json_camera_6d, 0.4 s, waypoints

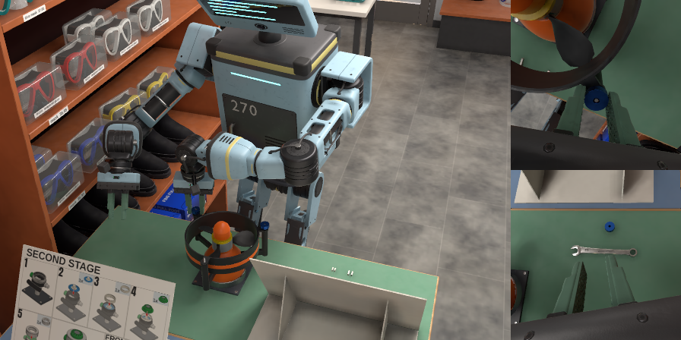R -391 129 1718, -3 100 -4, -100 -3 7, 24. L -175 116 1791, 0 82 57, -100 -4 7, 26. Base. Camera 1259, -1 -83 -56
{"right": {"position": [-0.391, 0.129, 1.718], "rotation": [-0.065, -0.045, -0.997, -0.997, -0.029, 0.067], "gripper": 0.024}, "left": {"position": [-0.175, 0.116, 1.791], "rotation": [-0.081, 0.573, -0.816, -0.997, -0.044, 0.069], "gripper": 0.026}, "base": [0.000, 0.000, 0.000]}

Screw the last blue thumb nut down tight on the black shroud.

{"right": {"position": [-0.391, 0.129, 1.718], "rotation": [-0.065, -0.045, -0.997, -0.997, -0.029, 0.067], "gripper": 0.024}, "left": {"position": [-0.175, 0.114, 1.790], "rotation": [-0.096, 0.572, -0.815, -0.995, -0.052, 0.080], "gripper": 0.038}, "base": [0.000, 0.000, 0.000]}
